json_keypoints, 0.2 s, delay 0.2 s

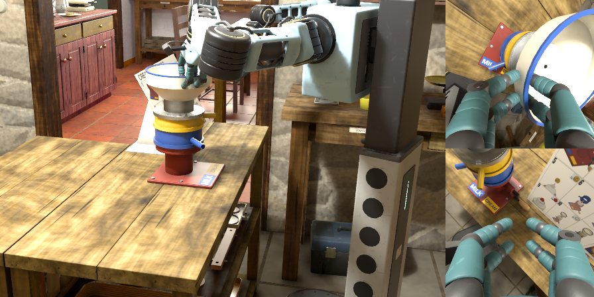R 459 -72 264, 21 50 -84, 92 -39 -1, 18, tips 18 -17 131, 19 17 131, -19 17 131, -19 -17 131. L 388 244 302, 35 -23 -91, 76 -50 42, 0, tips 19 7 130, 19 -6 130, -19 -6 130, -19 7 130. Base. Camera -511 1436 631, 52 -79 -33, -83 -56 2
{"right": {"points": [434.1, -132.1, 364.8, 441.8, -64.4, 264.2, 476.4, -79.1, 264.0], "thumb": [18.5, -17.2, 131.4], "index": [18.6, 16.7, 130.9], "middle": [-18.6, 17.2, 131.1], "ring": [-18.6, -17.1, 131.3]}, "left": {"points": [345.5, 271.5, 411.1, 395.5, 238.6, 306.6, 380.4, 248.5, 298.2], "thumb": [18.6, 6.6, 130.4], "index": [18.6, -6.4, 129.8], "middle": [-18.6, -5.7, 129.6], "ring": [-18.6, 7.4, 130.5]}, "base": [0.0, 0.0, 0.000]}

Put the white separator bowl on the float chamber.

{"right": {"points": [434.2, -131.9, 364.8, 441.9, -64.3, 264.2, 476.5, -79.0, 264.0], "thumb": [18.5, -17.7, 131.4], "index": [18.6, 16.6, 131.0], "middle": [-18.6, 17.3, 131.0], "ring": [-18.6, -17.2, 131.2]}, "left": {"points": [345.4, 271.4, 411.6, 397.0, 237.3, 308.0, 378.4, 249.5, 297.6], "thumb": [18.5, 11.7, 130.8], "index": [18.6, -11.2, 130.3], "middle": [-18.6, -10.5, 129.9], "ring": [-18.6, 12.5, 131.0]}, "base": [0.0, -0.1, 0.000]}
